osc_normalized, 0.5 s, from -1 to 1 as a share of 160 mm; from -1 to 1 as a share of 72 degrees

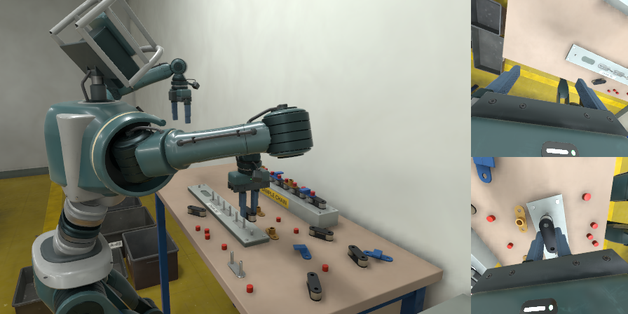R 368 -182 927, -1 1 -100, -99 15 1, 23. L 421 365 1130, 0 0 -100, 0 -100 0, 110. Base. Camera -164 -906 1316, 54 80 -25, 83 -56 0

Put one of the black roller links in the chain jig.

[-0.007, -0.004, -0.090, 0.006, -0.005, 0.000, 0.99, 0.000, 0.000, 0.000, 0.000, 0.000, 0.000, -1.00, 0.000, 0.000, 0.000]
